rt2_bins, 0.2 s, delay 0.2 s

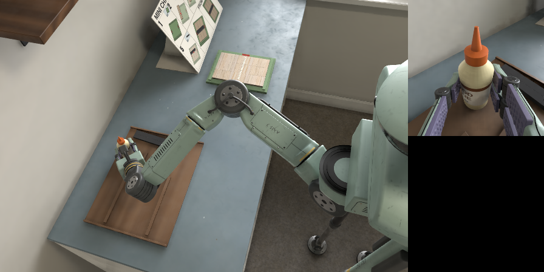R 901 -32 53, 64 -63 -43, -70 -71 -1, 41. Base. Camera 383 414 1031, 23 -49 -84, -95 -30 -8

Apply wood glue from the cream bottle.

0 128 128 128 128 129 128 136 128 128 128
